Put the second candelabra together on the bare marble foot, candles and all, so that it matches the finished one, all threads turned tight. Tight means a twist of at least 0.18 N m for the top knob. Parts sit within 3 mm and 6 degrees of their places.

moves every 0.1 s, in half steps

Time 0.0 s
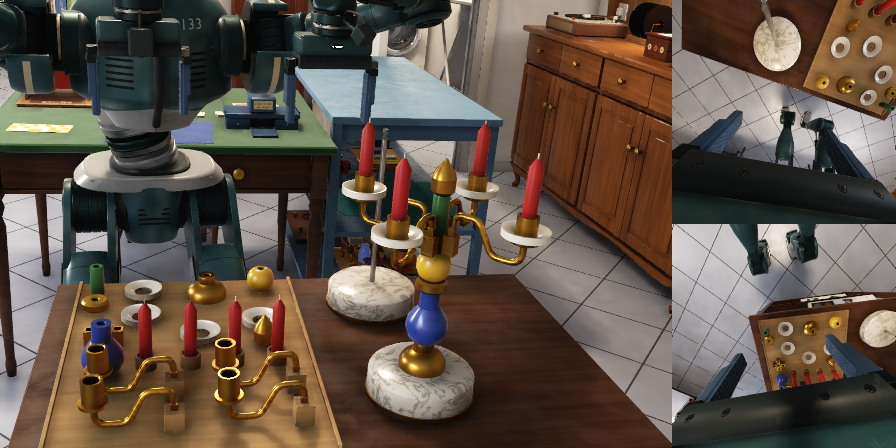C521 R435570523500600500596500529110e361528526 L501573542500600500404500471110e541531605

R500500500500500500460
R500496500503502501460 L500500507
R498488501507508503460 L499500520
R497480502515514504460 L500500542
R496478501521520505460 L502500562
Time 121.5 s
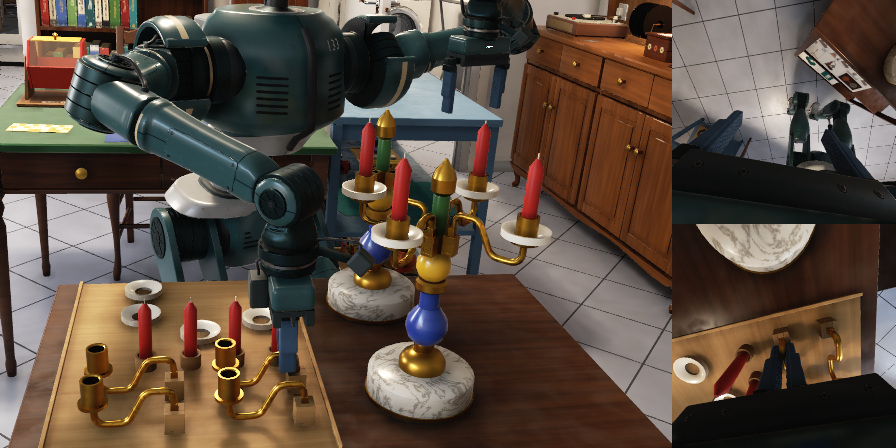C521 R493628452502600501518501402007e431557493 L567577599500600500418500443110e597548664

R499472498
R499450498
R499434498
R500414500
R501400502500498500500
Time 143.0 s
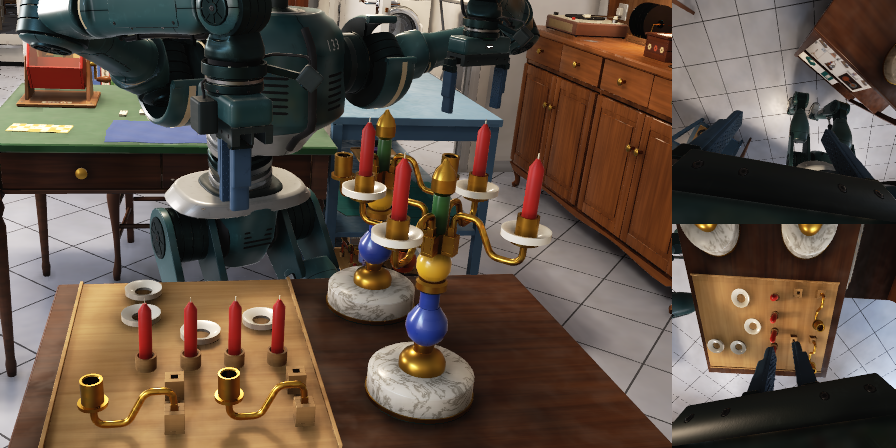C521 R474580456501600501544500410023e414535500 L567577599500600500418500443110e597547664

R443558428499520498500e489530491
R443562428500520500500e496530491
R443562428500520500500e503530491
R447562430499520498500e511530488
R448564431499518498500
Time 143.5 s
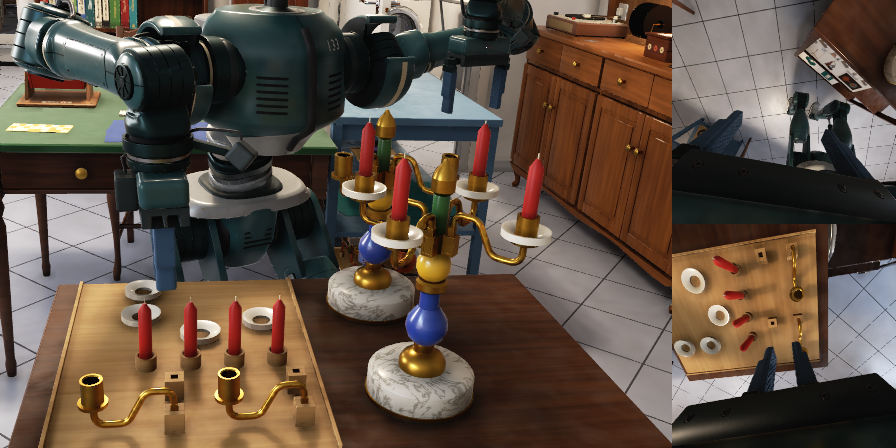C521 R458597436502600501526500403023e414543497 L567577599500600500418500443110e597548664

R458568446500514500500
R471572462500510500500
R488556479497506499500
R497538492
R500518500
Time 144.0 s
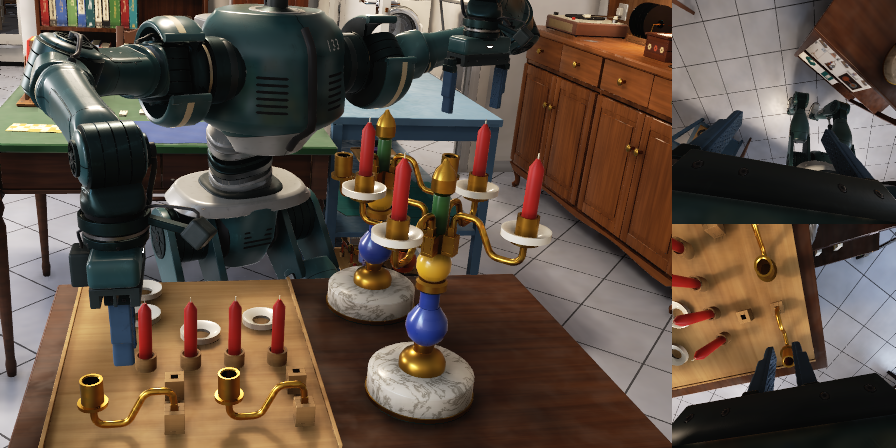C521 R451612427502600500518500402023e417551495 L567577599500600500418500443110e597548664

R500506500500500500500
hold
hold
hold
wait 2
R506506501
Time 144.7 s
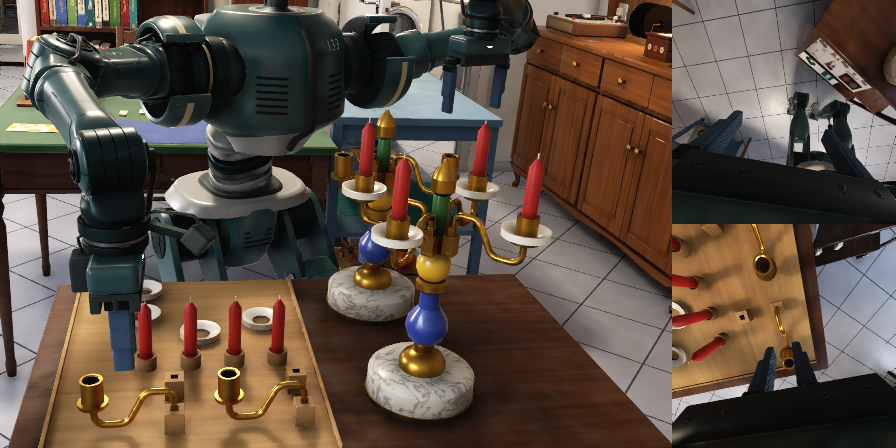C521 R451613427503600500518500402023e417552495 L567577599500600500418500443110e597548664

R512518504
R522536504
R529548504
R529550504
R526546506
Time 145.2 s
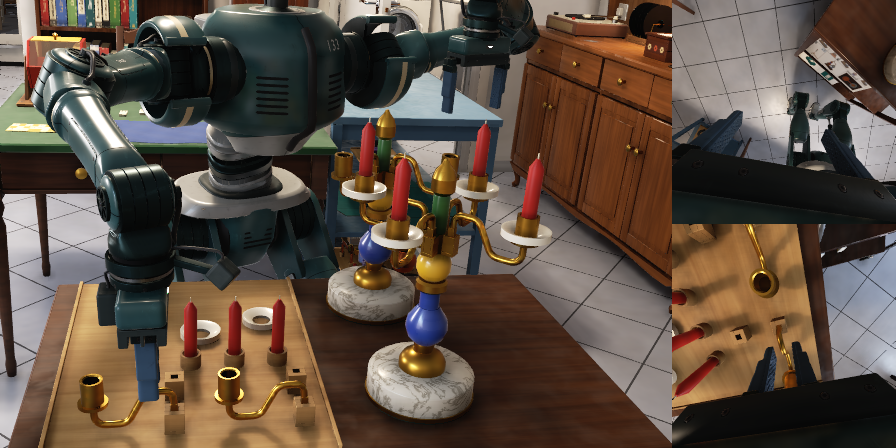C521 R458624428502600500518500402023e421556494 L567577599500600500418500443110e597548664

R521534505
R514522503
hold
hold
R500500500500500500477
